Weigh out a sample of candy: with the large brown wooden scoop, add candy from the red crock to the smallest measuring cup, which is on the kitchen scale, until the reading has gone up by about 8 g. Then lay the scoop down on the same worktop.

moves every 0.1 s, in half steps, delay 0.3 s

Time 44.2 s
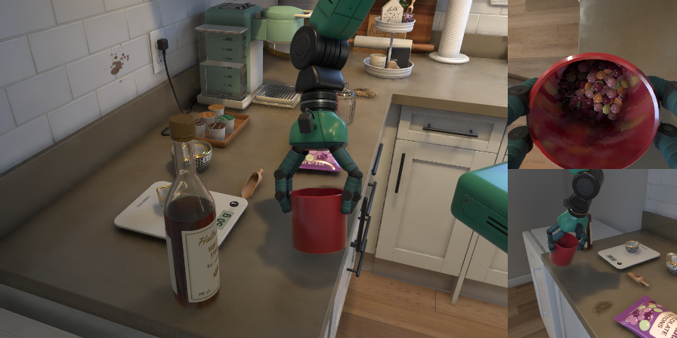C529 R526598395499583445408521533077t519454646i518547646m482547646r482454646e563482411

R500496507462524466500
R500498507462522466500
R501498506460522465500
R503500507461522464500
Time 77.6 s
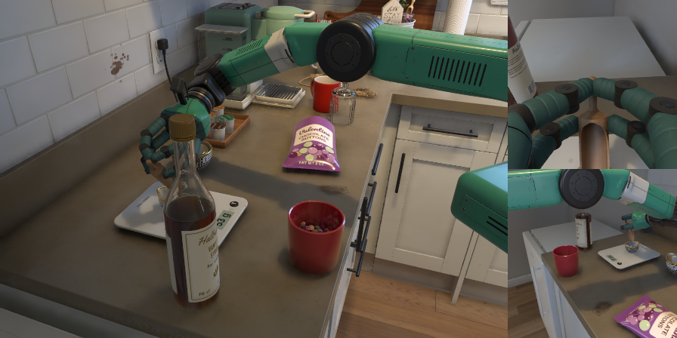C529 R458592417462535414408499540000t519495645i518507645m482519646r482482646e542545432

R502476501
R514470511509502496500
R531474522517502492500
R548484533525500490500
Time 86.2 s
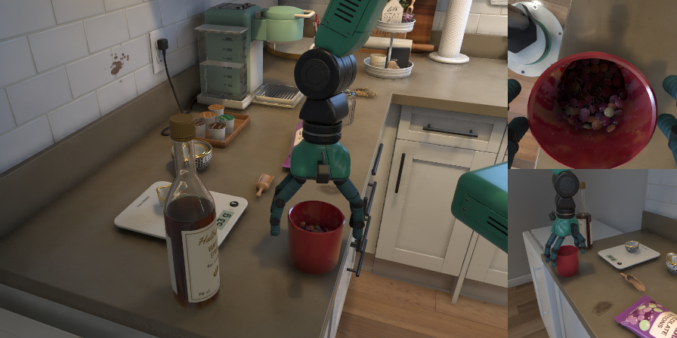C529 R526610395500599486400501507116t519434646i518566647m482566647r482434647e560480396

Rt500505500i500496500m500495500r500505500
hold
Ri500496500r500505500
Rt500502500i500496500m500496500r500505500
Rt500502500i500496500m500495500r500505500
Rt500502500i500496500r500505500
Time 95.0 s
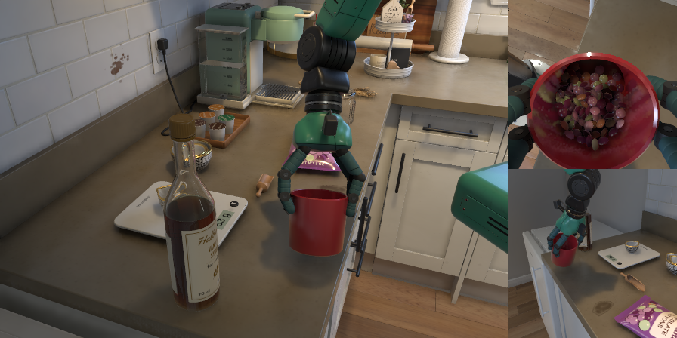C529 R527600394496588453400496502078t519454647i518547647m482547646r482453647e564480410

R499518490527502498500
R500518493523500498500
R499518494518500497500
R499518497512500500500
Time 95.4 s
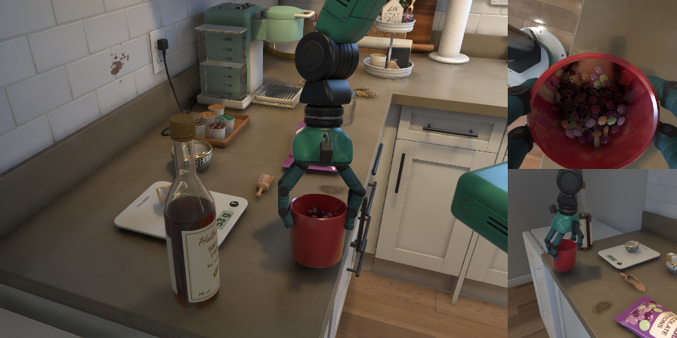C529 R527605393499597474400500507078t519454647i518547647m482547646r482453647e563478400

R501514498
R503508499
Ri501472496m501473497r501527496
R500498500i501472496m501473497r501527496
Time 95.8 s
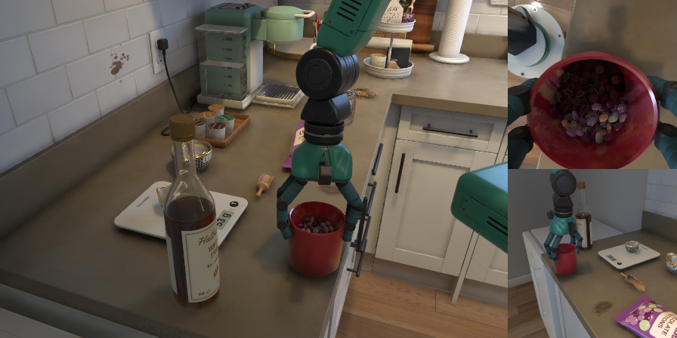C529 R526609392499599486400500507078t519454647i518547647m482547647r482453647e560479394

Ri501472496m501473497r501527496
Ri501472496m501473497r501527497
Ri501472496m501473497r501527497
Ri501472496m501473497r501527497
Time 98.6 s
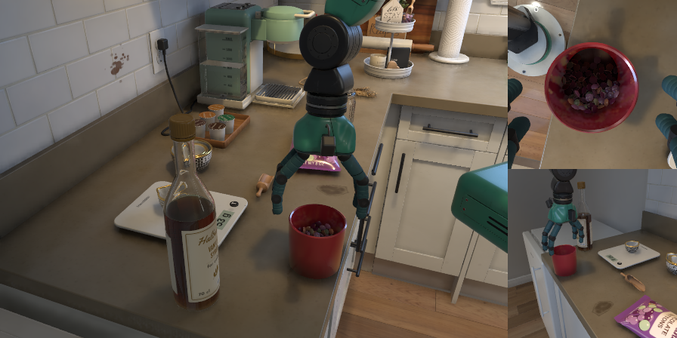C529 R526597394499599485400499507114t519435647i518565646m482565647r482435647e568472393

hold
R495498511500502500500t500506500i500494500m500495500r500505500
R488494526500504500500t500512500i500488500m500489500r500511500
R478488550499506502500i500488500m500489500r500511500
R469486571501508503500t500508500i500488500m500489500r500511500
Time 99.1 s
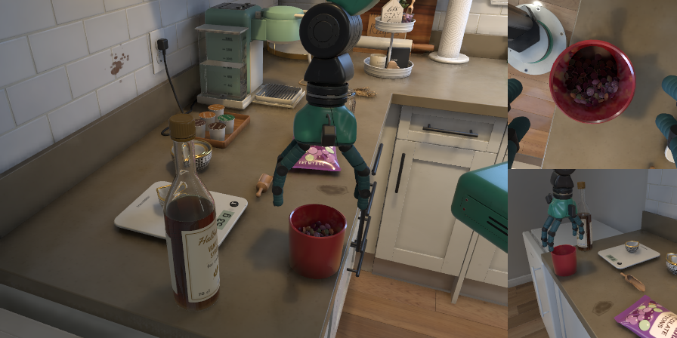C529 R527594394499599486400500507114t519435647i518565646m482565647r482435647e570471393

R463492588501510503500t500504500i500488500m500489500r500511500
R459502595501512503500t500504500i500488500m500489500r500511500
R458518596501512503500t500505500i500488500m500489500r500511500
R459532595501510503500t500507500i500488500m500489500r500512500
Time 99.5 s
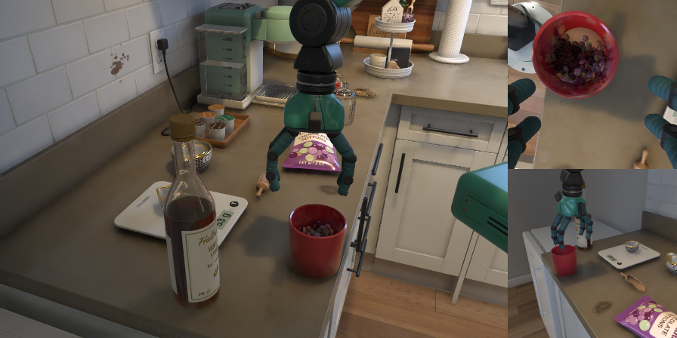C529 R522592404498599486401499511090t519447647i518553646m482554647r482446647e570472398

R462544590502510501500t500508500i500488500m500488500r500512500
R463552583503510502500t500509500i500488500m500488500r500512500
R466556576502510504500t500509500i500495500m500489500r500511500
R473556566502508504500t500512500i500495500m500494500r500505500
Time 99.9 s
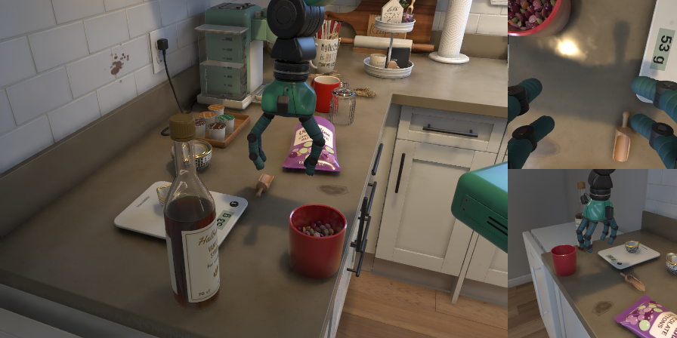C529 R513595424495599486402498519070t519453647i518538646m482541647r482459647e564480410

R480542546501506503500t500512500i500497500m500496500r500505500
R487526527t500502499i500496499m500496499r500504499
R494510513502502501500t500506498i500487497m500487497r500513497
Rt500503499i500497499m500496499r500504499
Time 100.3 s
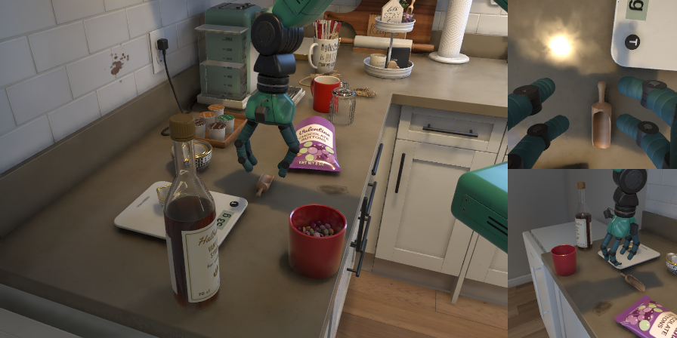C529 R506607441493599487403496526049t519464647i518529647m482528647r482471647e557493421

Rt500511498i500490497m500489497r500510497
Rt500502501i500506501m500506501r500494501
Rt500497502i500509502m500509502r500491502
Rt500494502m500511502
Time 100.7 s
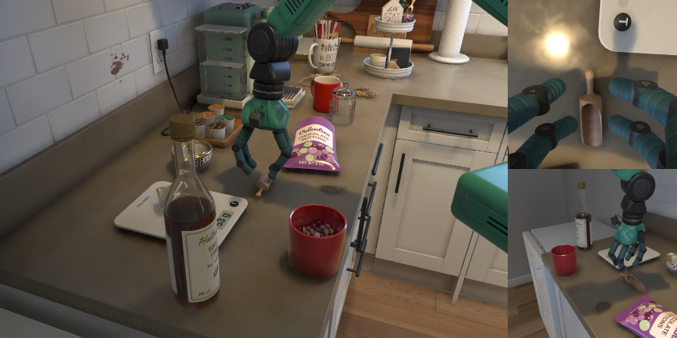C529 R504610445492599488404496528032t519472645i518520645m482520645r482480645e556496423

Rr500494501
hold
hold
hold
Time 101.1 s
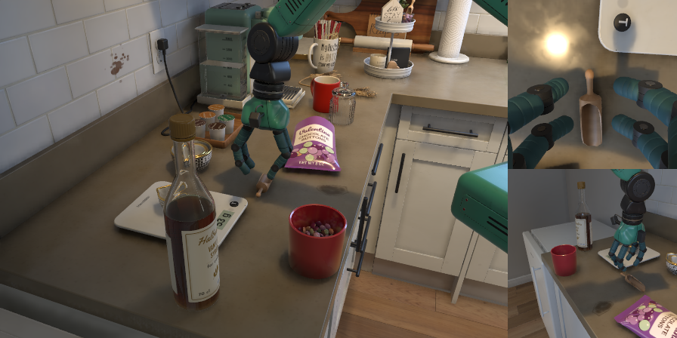C529 R504610445492599488404495528038t519472647i518527646m482526647r482473647e556496423

R500512500
R500524500499500497500
R500534500
R498536499499500497500
R499534497
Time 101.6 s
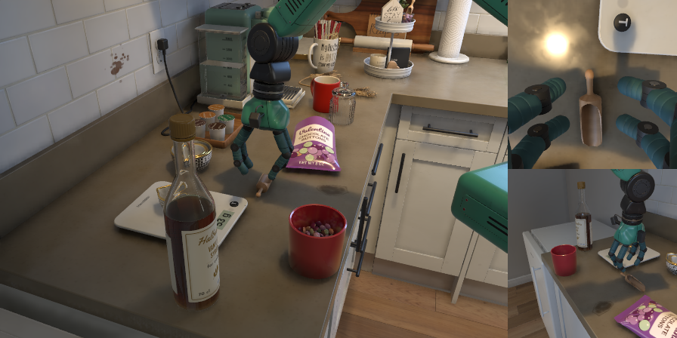C529 R504611445492599488404495528042t519471647i518529647m482529647r482471647e556497423

R501532498
R500526500
R502522501
R500512500
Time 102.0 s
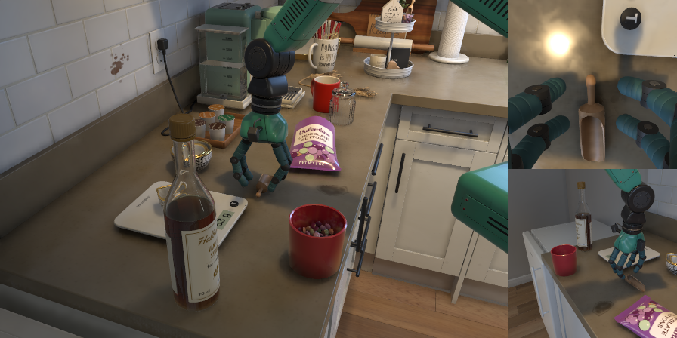C529 R504618444494599487404498528042t519471647i518529647m482529647r482471647e553502425

hold
R500500500
hold
Rt500506500i500495500m500495500r500505500
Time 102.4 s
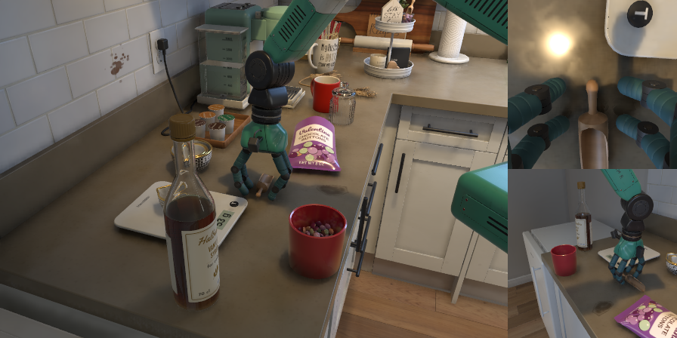C529 R504623444494599487404498528042t519471647i518529647m482529647r482471647e551505426

hold
Rt500506500i500495500m500495500r500505500
Rt500506500i500495500m500495500r500505500
Rt500506500i500495500m500495500r500505500
Rt500506500i500495500m500495500r500505500
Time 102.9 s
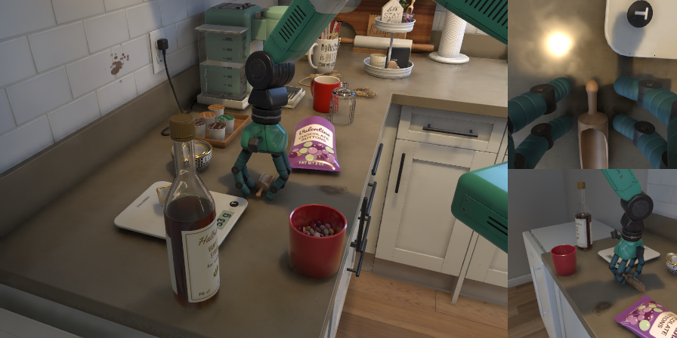C529 R504623444494599487404497528033t519476647i518525647m482525647r482475647e551505426

Rt500506500i500495500m500495500r500505500
Rt500506500i500495500m500498500r500505500
Rt500506500i500495500m500500499r500500499
Ri500495500
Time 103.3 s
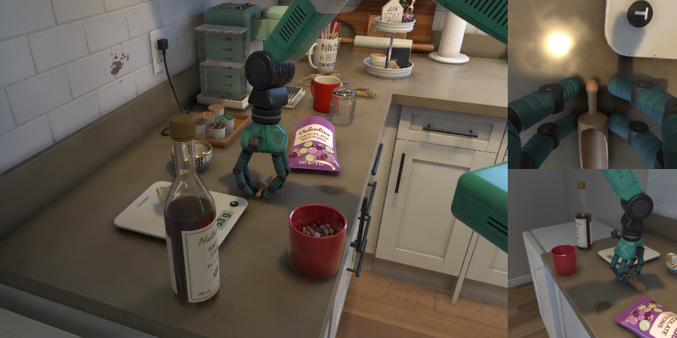C529 R504623444494599487404497528021t519483647i518520647m482520647r482480647e551505426

Rt500503500i500495500
Ri500495500
Rt500503498i500496498m500496499r500504499
Rt500508496i500491495m500490497r500510497
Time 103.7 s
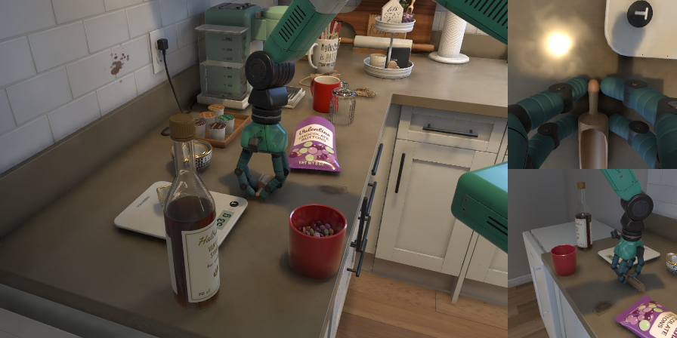C529 R504623444494599487404497528009t519490647i518514647m482521646r482480646e551505426

Rt500512495i500486493m500484495r500516495
Rt500511495i500485493r500516494
Rm500485495
hold
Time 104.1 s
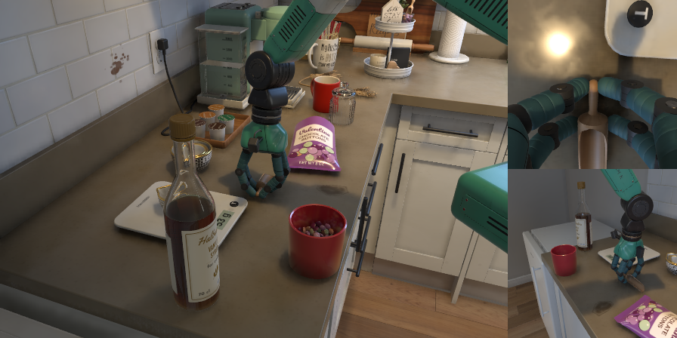C529 R504623444494599487404497528005t519491646i518512646m482519646r482481646e551505426

Rr500514495
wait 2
R500486500
R500470500
R501448498
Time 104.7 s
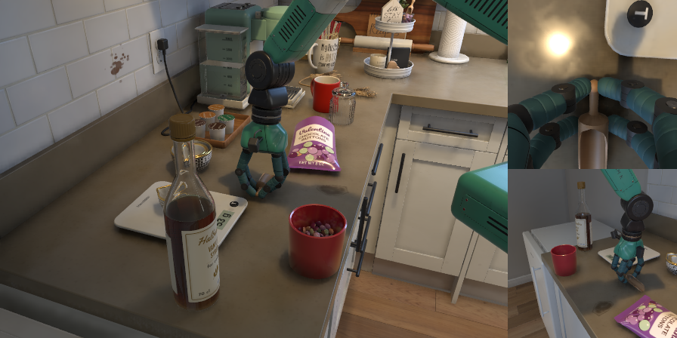C529 R504623444494599487404497528003t519492646i518512646m482519646r482482646e551505426

R502430494498498499500
R505422482497498501500
R510422466494498501500
R518430442490494501500
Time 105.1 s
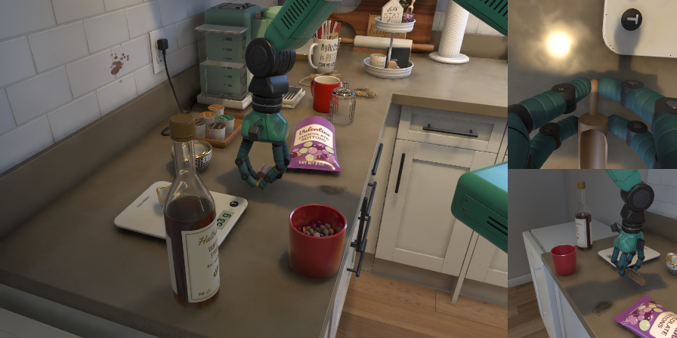C529 R504615444494599487404497527003t519492646i518512646m482519646r482482646e553501424

R522436424487492501500
R526444415485492502500
R527448408485492502500t500509496m500484494
R530456405485492502500
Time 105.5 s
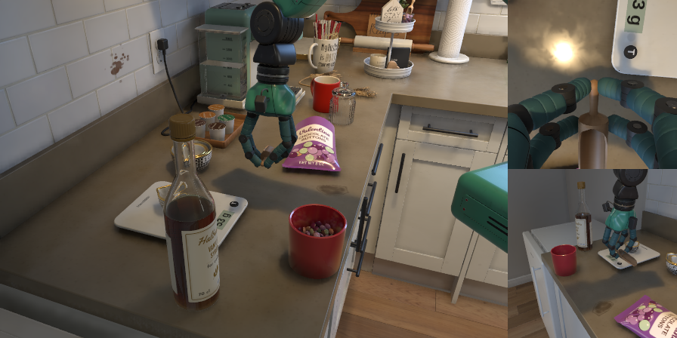C529 R507599435493598482403498524003t519492646i518512646m482519646r482482646e559489419

R529462402483490501500
R530468401483490501500
R531476399483490501500
R532484397481492500500
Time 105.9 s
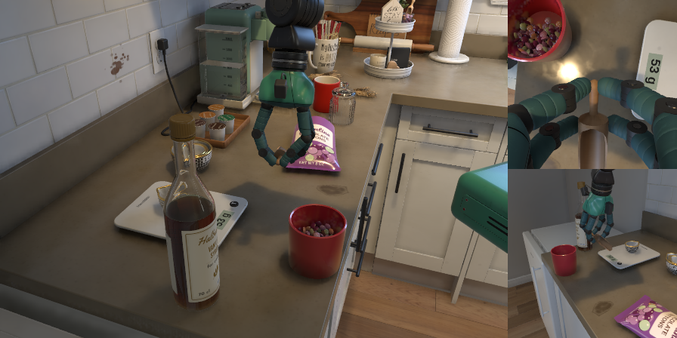C529 R513589415493596472402498519003t519492646i518512646m482519646r482482646e566478410

R531492399481492500500
R527500406483490501500
R525504416486492500500
R518504438488494500500
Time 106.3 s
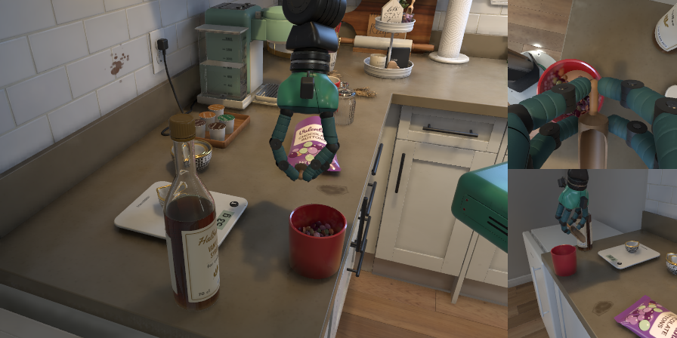C529 R520584393495591459401500512003t519492646i518512646m482519646r482482646e571472401

R512502463493496500500
R505502482
hold
hold
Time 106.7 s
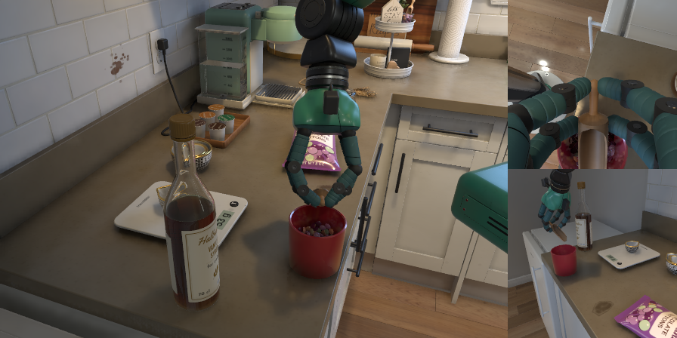C529 R525584377497587451400500507003t519492646i518512646m482519646r482482646e572470395

hold
R501502506490500501500
R502504508482498503500
R500506514471498505500
R501506517461498506500i500486494
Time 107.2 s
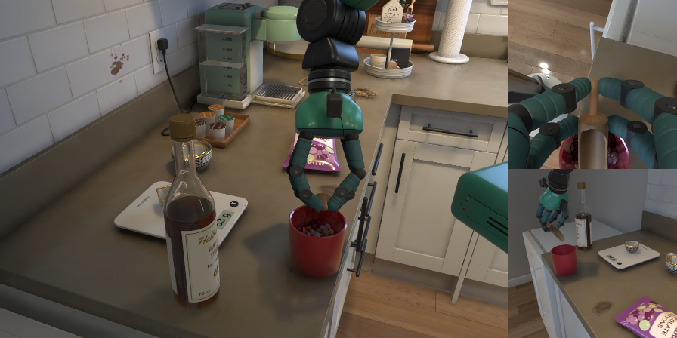C529 R525584375497587450400500506003t519492646i518512646m482519646r482482646e572470394

R500508519455496507500
R500512519455496507500
R503520518459498505500
R503530521462500504500
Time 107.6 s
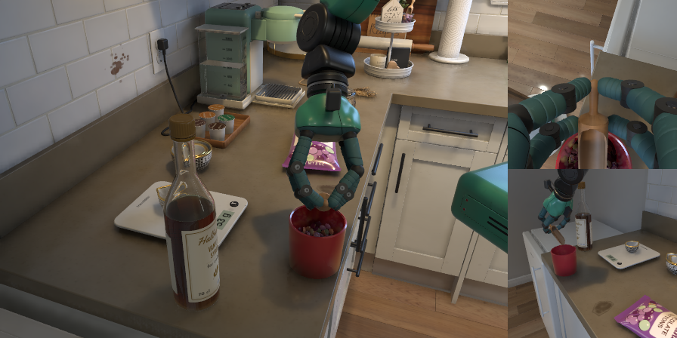C529 R526585377495575434400499505003t519492646i518512646m482519646r482482646e567475403

R502538523465500504500
R502544523467500503500
R501546517477500502500
R501542510487500501500
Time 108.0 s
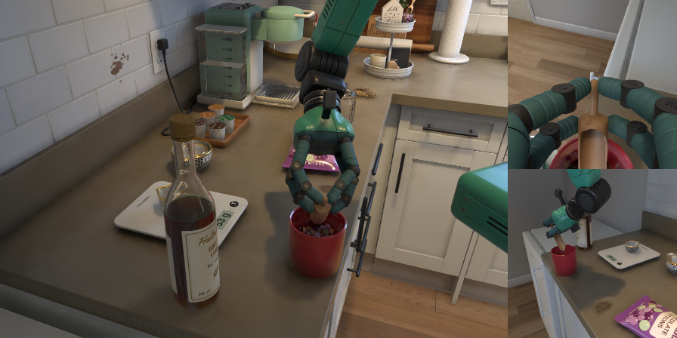C529 R526588381494551414400496504003t519492646i518512646m482519646r482482646e559489418

R501534506500500500500
R502528504507500500500
R501518503520500498500
R501510503528500497500
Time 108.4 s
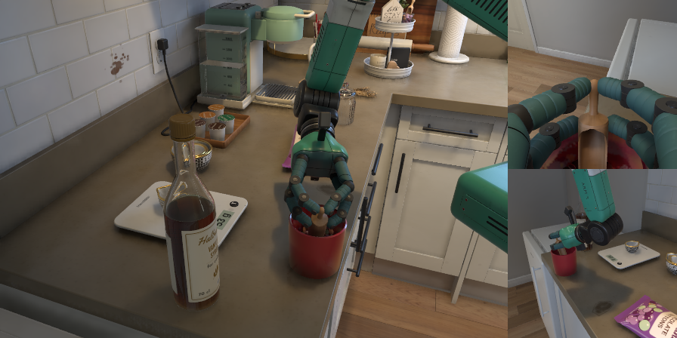C529 R526597384494535407400495505003t519492646i518512646m482519646r482482646e553504428

R500508500535500496500
R500508500535500496500
R500508500530500498500t499508497i500486495m500483493r500514495
R500508500523500498500
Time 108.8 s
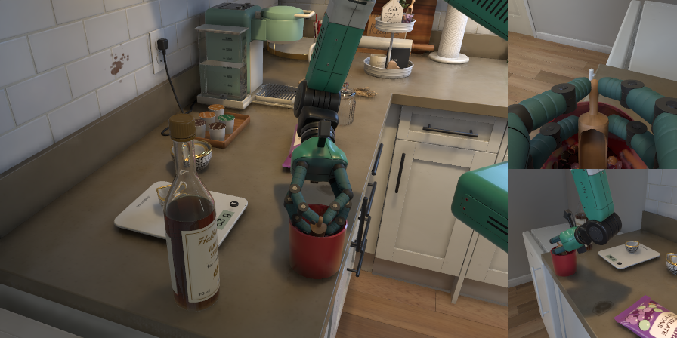C529 R526601385494546412400495504003t519492646i518512646m482519646r482483646e553502426

R499508502514500497500
R501508503
R500506504
R500502504
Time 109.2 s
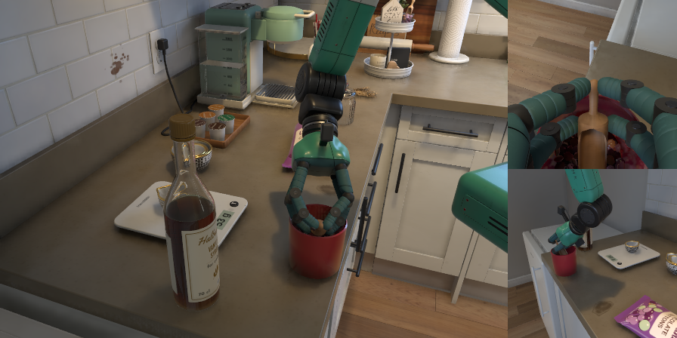C529 R526602385494564423400496503004t518492646i518512646m482518646r482482646e556493419

R500504504t500509496r500515494
R501508506501502498500
R501504506503502499500
R500502507
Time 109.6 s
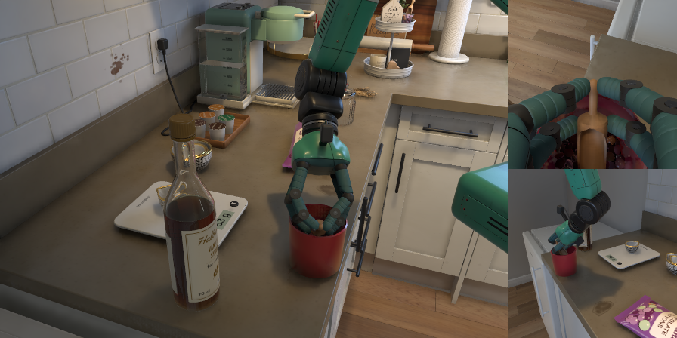C529 R526602385495566425400496503004t518492646i518511646m482518646r482482646e556492418

R498504506
R498506506
R500504504503500499500
R500502507
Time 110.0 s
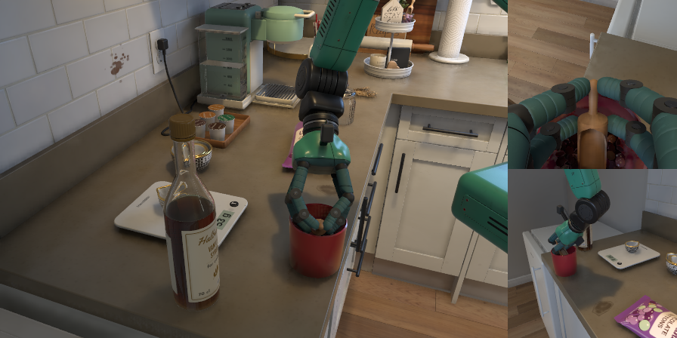C529 R526602386495567426400496504004t518492646i518511646m482518646r482482646e557491418

R500504507
R500508507
R500506504
R500504507503500499500
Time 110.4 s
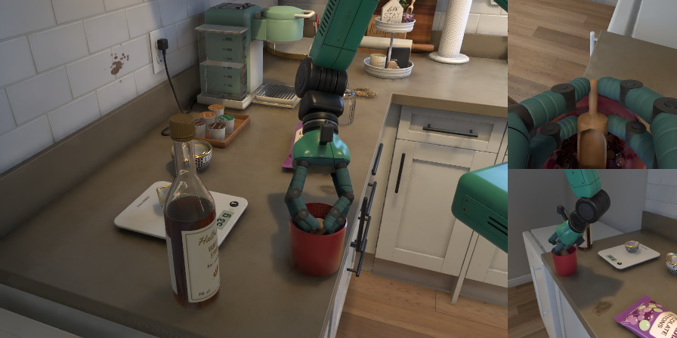C529 R526602386495568426400497504004t518492646i518511646m482518646r482482646e557491418

hold
hold
hold
hold
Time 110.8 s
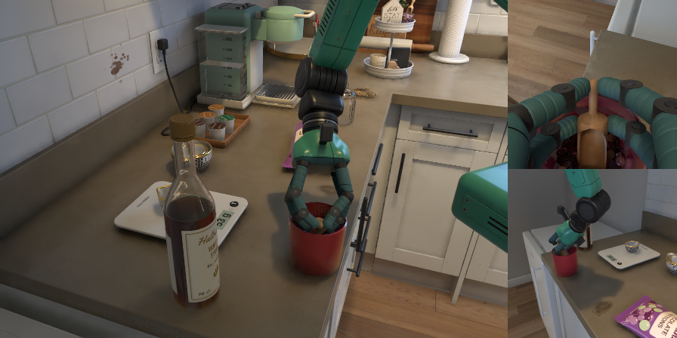C529 R526602387495568427400497504004t518492646i518511646m482518646r482482646e557491418

hold
hold
hold
R500502504507500500500
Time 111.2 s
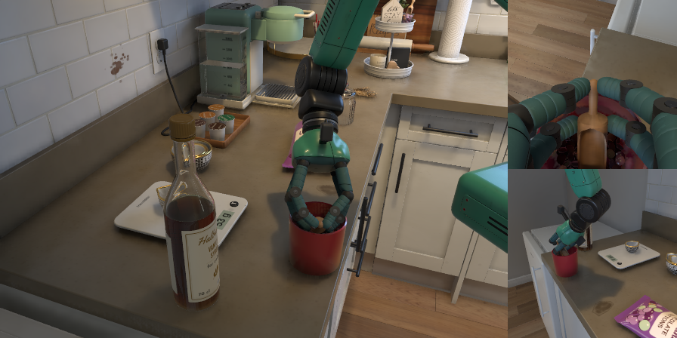C529 R526602387495568427400497504004t518492646i518511646m482518646r482482646e557491418

R500502504517500499500
R498500499528500497500
R498498492535500496500
R499494487537500498500t500508496i500488495m500484493r500516493
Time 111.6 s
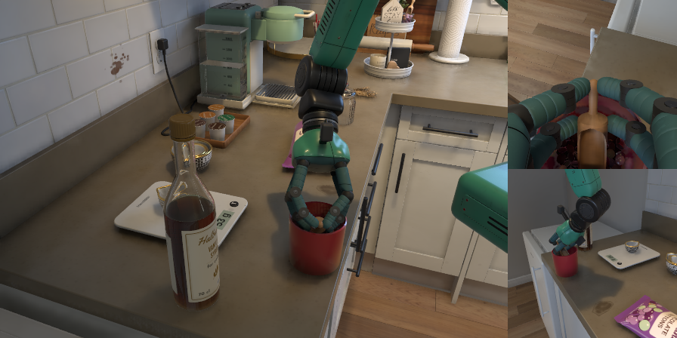C529 R526602387495570428400496503004t518492646i518511646m482518646r482482646e557490417

R498488485537500498500
R498486485537500498500
R498486485535500496500
R500484486527500498500
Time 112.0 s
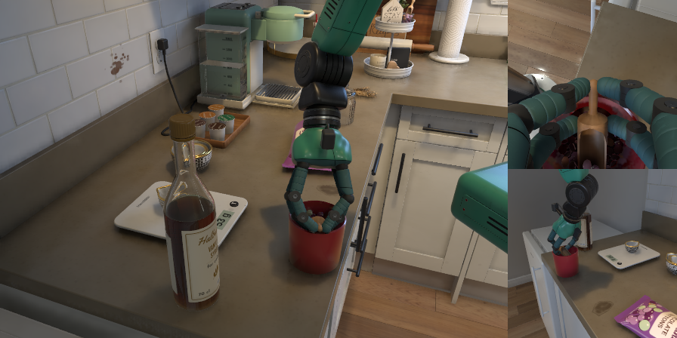C529 R526603386497584446400497502004t518492646i518511646m482518646r482482646e560482407

R500484486519500500500
R499488483520500498500
R497492479527502496500
R496496476531504496500
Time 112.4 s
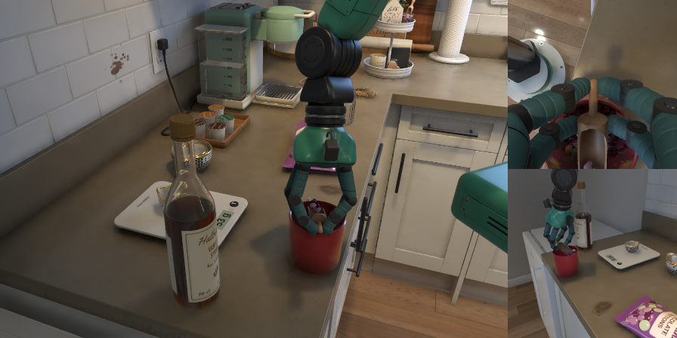C529 R526600384498595468400498502004t519492646i518511646m482518646r482482646e565475395

R497500479534506495500
R492500486534510495500
R488500492532516494500
R487502494533518493500
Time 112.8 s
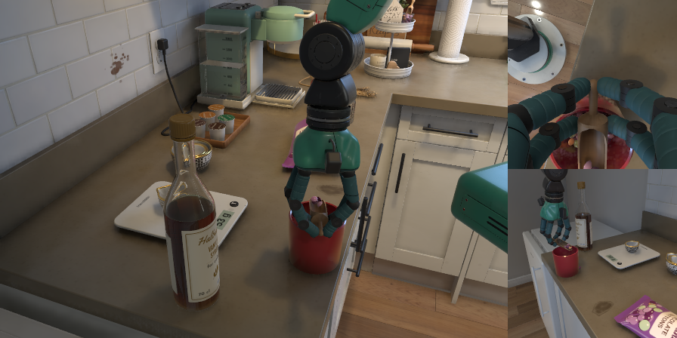C529 R525598380499599486400500503004t519492646i518511646m482518646r482482646e567472386

R487502494533518493500
R487500494532518494500
R489500495532518494500
R490502496527516496500
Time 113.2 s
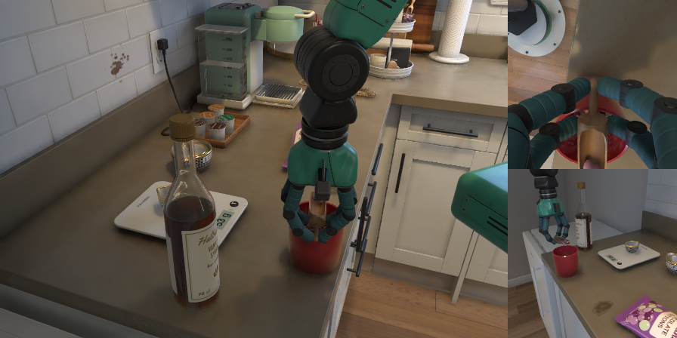C529 R524598379504599510401502513004t519492646i518511646m482518646r482482646e565474376

R492502497519512496500
R497500498511506498500
R498500499
hold
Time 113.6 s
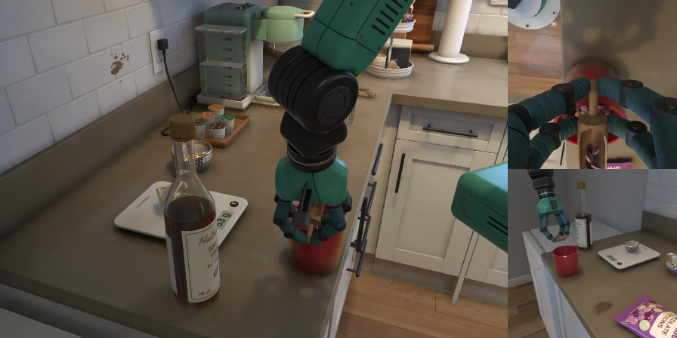C529 R521598378510595531403502526004t519492646i518511646m482518646r482482646e560479368

hold
hold
hold
R495498508497500501500
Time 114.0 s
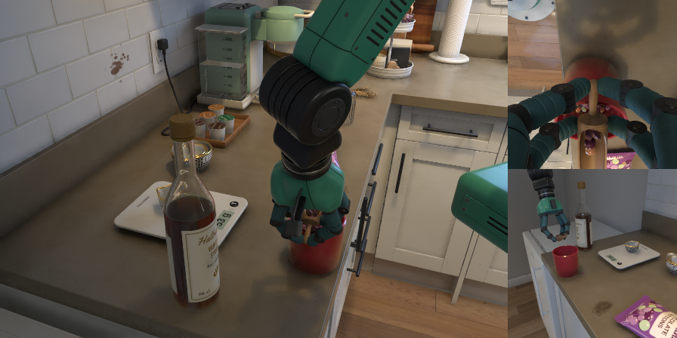C529 R521598378512593535404502528004t519492646i518511646m482518646r482482646e559480366

R488498519493502503500
R477496535487502506500
R465494551481502507500
R453492567475504510500
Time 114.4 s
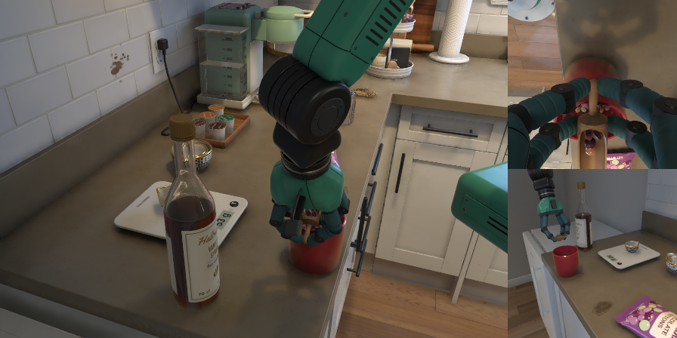C529 R520598379512593535404502528004t519492646i518511646m482518646r482482646e559480367

R445492579471504512500
R440492583470504514500
R437492581471504512500
R429494571472504511500
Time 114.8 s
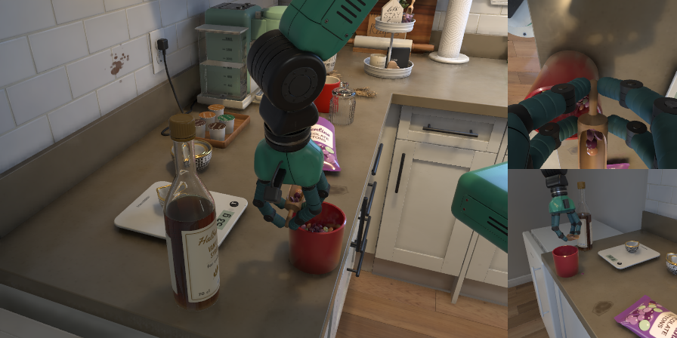C529 R513597388508597521405501530004t519492646i518511646m482518646r482482646e558479377

R420500558474504512500
R410504540477504509500
R405508523483502508500
R404512503488502507500
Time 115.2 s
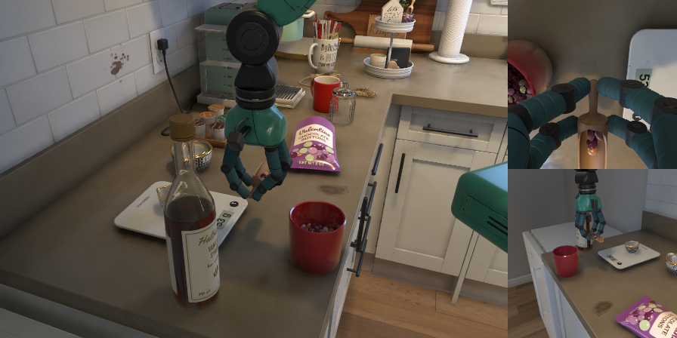C529 R499595404500600500406500533004t519492646i518511646m482518646r482482646e555483394

R402514490491502506500
R402516483492502505500
R405516482
R415514481496500502500
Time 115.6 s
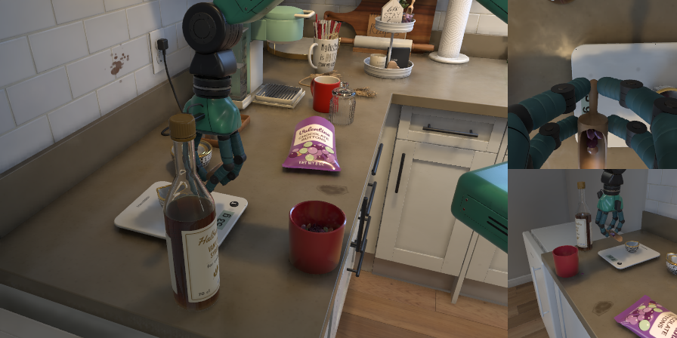C529 R479597409494599486406499535004t519492646i518511646m482518646r482482646e546497401

R430510484495500504500
R452506490
R470504495
R486502496
